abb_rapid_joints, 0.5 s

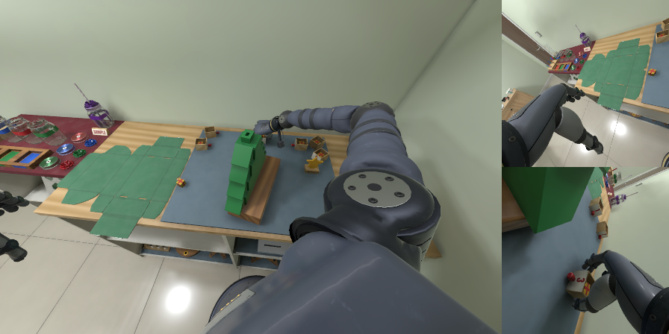R joints 65 73 -93 72 116 -18 -73, 584 -553 43, 34 -37 -87, 74 67 0, 63, tips 15 8 124, 24 85 125, 6 85 126, -10 40 66, -21 39 60. L joints 112 56 -91 130 75 -85 75, 460 180 332, 0 0 -100, -100 0 0, 96, tips 15 12 123, 21 -106 124, 4 -106 125, -13 -107 122, -28 -104 102. Torso joints 754. Base. Head -42 50. Camera 107 -52 621, 48 -43 -77, -67 -74 0
T_ROB_R: MoveAbsJ [65.3,72.8,-93.5,71.7,115.6,-17.5,-73.4], vmax, fine, tool0;
T_ROB_R: g_MoveTo 62.6;
T_ROB_R: Set_thumb [14.5,7.6,124.5];
T_ROB_R: Set_index [23.8,85.1,125.4];
T_ROB_R: Set_middle [6.2,85.3,125.6];
T_ROB_R: Set_ring [-9.9,40.3,65.9];
T_ROB_R: Set_little [-21.0,39.5,59.5];
T_ROB_L: MoveAbsJ [112.1,55.9,-90.5,129.8,75.3,-85.5,74.6], vmax, fine, tool0;
T_ROB_L: g_MoveTo 96.0;
T_ROB_L: Set_thumb [15.1,12.0,123.1];
T_ROB_L: Set_index [21.1,-105.7,124.2];
T_ROB_L: Set_middle [4.0,-106.2,125.3];
T_ROB_L: Set_ring [-12.5,-106.9,121.5];
T_ROB_L: Set_little [-28.1,-104.4,102.2];
Set_torso [753.9];
Set_base [0.0,0.0,0.0];
Set_head [-41.8,49.9];

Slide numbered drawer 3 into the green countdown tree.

T_ROB_R: MoveAbsJ [65.4,72.8,-93.5,71.7,115.4,-17.5,-73.3], vmax, fine, tool0;
T_ROB_R: g_MoveTo 31.8;
T_ROB_R: Set_thumb [14.6,18.3,124.6];
T_ROB_R: Set_index [23.8,72.9,125.5];
T_ROB_R: Set_middle [6.2,73.3,125.6];
T_ROB_R: Set_ring [-9.8,41.0,65.3];
T_ROB_R: Set_little [-21.5,39.4,59.0];
